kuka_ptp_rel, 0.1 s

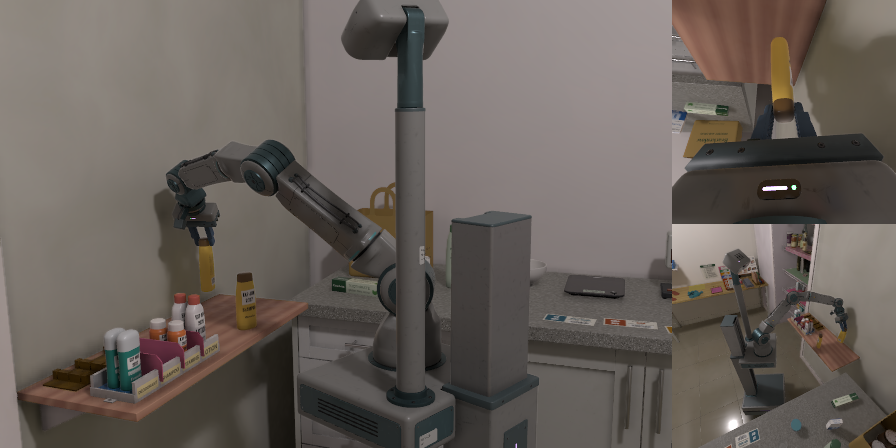R joints -36 47 -43 67 1 58 60, 738 47 1136, 33 -44 -83, 79 61 0, 29. Torso joints 573. Base. Camera -866 1088 1501, 71 -68 -17, -69 -72 -2

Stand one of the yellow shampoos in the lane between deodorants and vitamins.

PTP_REL {A1 -1.03, A2 -1.98, A3 0.90, A4 2.61, A5 -0.71, A6 -2.57, A7 -2.75}
GRIP(20.9)
